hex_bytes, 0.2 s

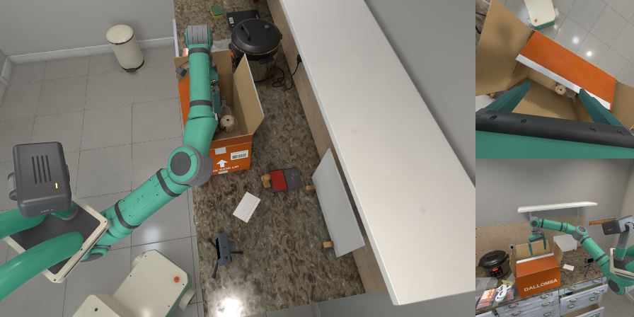R -121 855 705, 0 100 0, -53 0 85, 128. Camera 1240, 0 89 46, 100 0 0

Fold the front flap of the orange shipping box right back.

76589888B8088149C3000
